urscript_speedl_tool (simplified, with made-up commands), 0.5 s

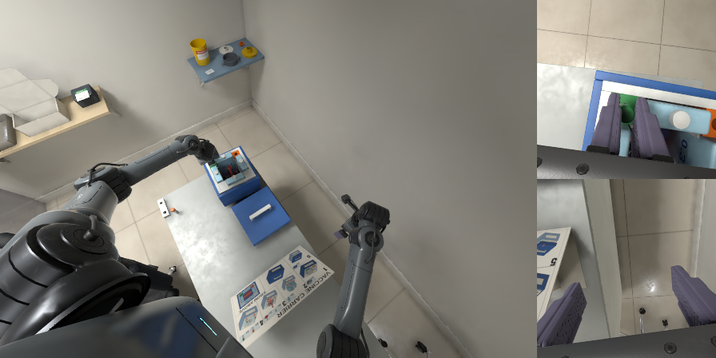R 315 781 153, -2 100 3, 78 -1 63, 94. L -301 845 509, -21 90 37, 87 0 49, 17. Base. Camera 1071, 0 91 42, 100 0 0

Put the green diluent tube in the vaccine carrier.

right: speedl(in_tool([0.000, 0.000, 0.000, 0.00, 0.00, 0.00]), a=5)
right: rq_move(0)
left: speedl(in_tool([-0.010, 0.000, 0.023, -0.01, 0.01, 0.00]), a=5)
left: rq_move(226)
set_base([0.000, 0.000, 0.000])
